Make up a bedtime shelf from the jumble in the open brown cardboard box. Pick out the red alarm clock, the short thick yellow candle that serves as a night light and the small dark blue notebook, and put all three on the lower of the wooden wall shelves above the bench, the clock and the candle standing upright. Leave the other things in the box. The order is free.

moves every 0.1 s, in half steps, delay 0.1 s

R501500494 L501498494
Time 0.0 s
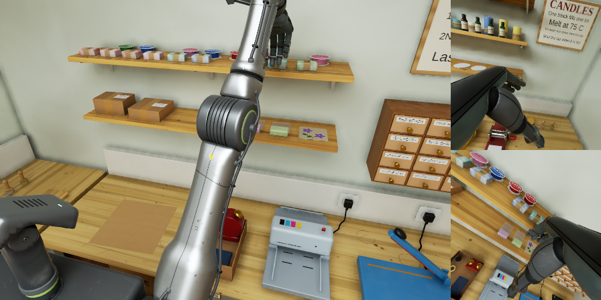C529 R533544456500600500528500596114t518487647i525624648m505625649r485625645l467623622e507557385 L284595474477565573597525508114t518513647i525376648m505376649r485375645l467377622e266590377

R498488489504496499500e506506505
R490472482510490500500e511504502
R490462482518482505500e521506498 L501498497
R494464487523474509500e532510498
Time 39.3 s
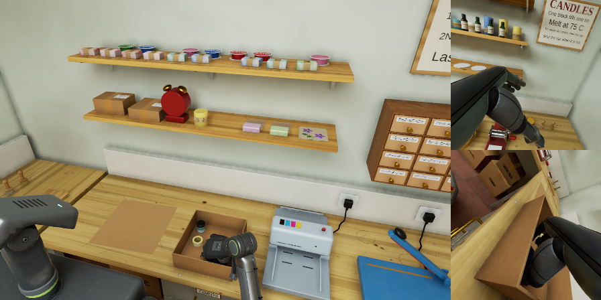C529 R498732443512590542404500528045t518512648i519598649m508552577r489549569l475548562e530742362 L284595474477565572597525508114t518513647i525376648m505376649r485375645l467377622e266589377

R498402501505500497500m500501499r499501498l500501499
R497380507508502494500
R497368514510504493500
R497366524514510495500
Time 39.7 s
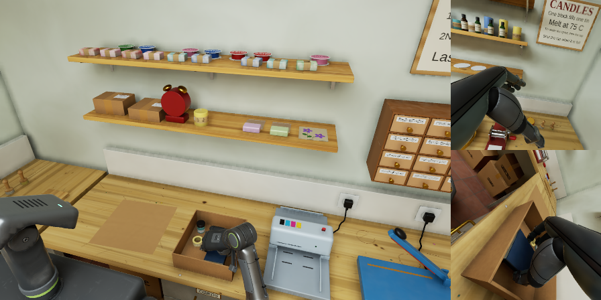C529 R498718443513589544404501528045t518512648i520598649m507554575r488550567l474550561e536734370 L284595474477565572597525508114t518513647i525376648m505376649r485375645l467377622e266589377

R495368535516520499500
R494374545521528503500
R492380552524534508500
R493388553527538511500
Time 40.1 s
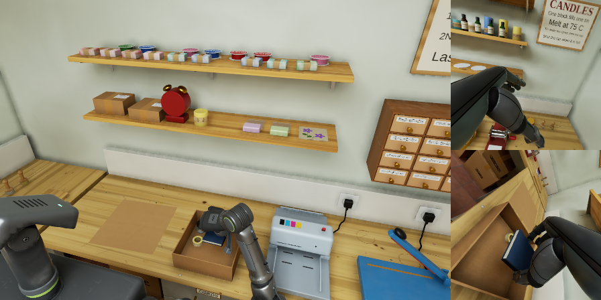C529 R497697449519585550407500536046t518512648i520598649m507554575r488550567l474550560e541720386 L284595474477565572597525508114t518513647i525376648m505376649r485375645l467377622e266589377

R493394551528538513500
R493398546529538514500t505543491r500501500
R495400542530536516500
R494400541532534515500
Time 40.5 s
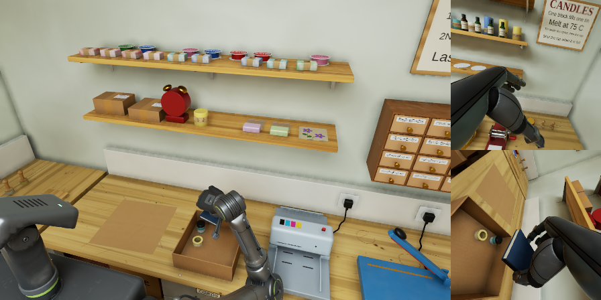C529 R496679458525578557417487554046t518512648i520598649m507554575r488550567l474550560e538712398 L284595474477565572597525508114t518513647i525376648m505376649r485375645l467377622e266589377

R495398539535534515500
R494390541535532515500
R494382541536532517500
R493376539534530518500
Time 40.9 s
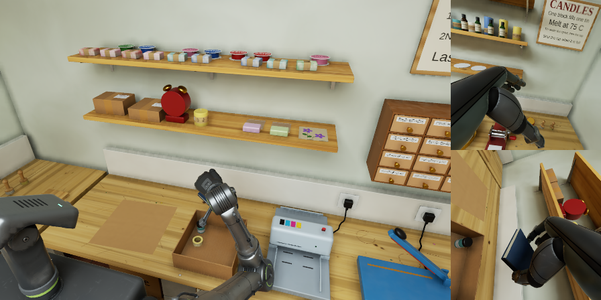C529 R495662466530570565431469565046t519512648i520598649m507554575r488551567l474550560e531706408 L284595474477565572597525508114t518513647i525376648m505376649r485375645l467377622e266589377

R493376536532532519500
R495378535531532520500
R494380533529532521500
R495380535527534523500
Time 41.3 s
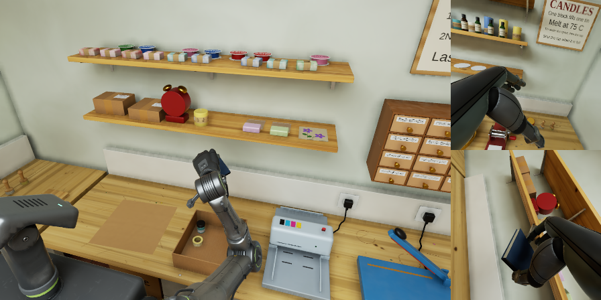C529 R494644472533563570445453569046t519512648i520598649m507554575r488551567l474550560e521696419 L284595474477565572597525508114t518513647i525376648m505376649r485375645l467377622e266589377

R496376541523536523500
R500378553516538523500
R506386573506538520500
R510406590492536517500
